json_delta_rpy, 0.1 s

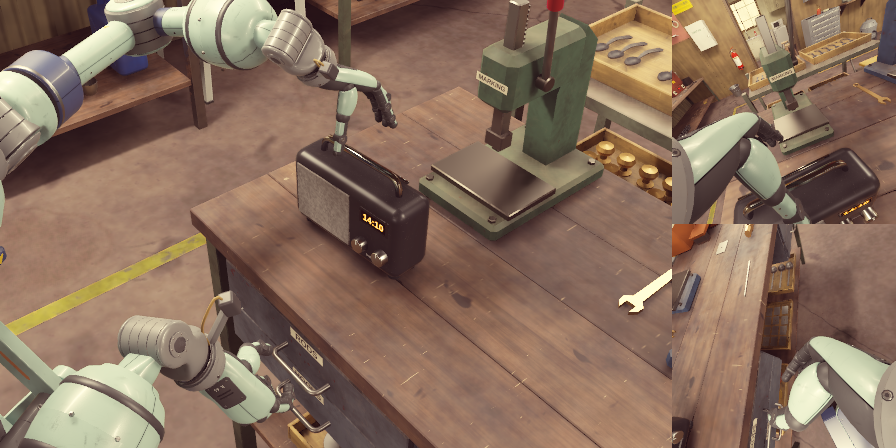R 507 130 959, -1 84 -54, 65 -41 -64, 26, tips 15 18 124, 16 75 125, 6 43 74, -10 40 66. L 486 560 1048, 20 -10 -98, -46 -89 0, 96, tips 15 12 123, 21 -106 124, 4 -106 125, -13 -107 122. Camera 806 -469 1775, -26 72 -65, 94 34 0

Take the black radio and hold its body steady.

{"right": {"position": {"x": -0.3, "y": 7.1, "z": -8.0}, "rotation": {"roll": 2.8, "pitch": 1.3, "yaw": -2.4}}, "left": {"position": {"x": 0.0, "y": -0.5, "z": 0.3}}}
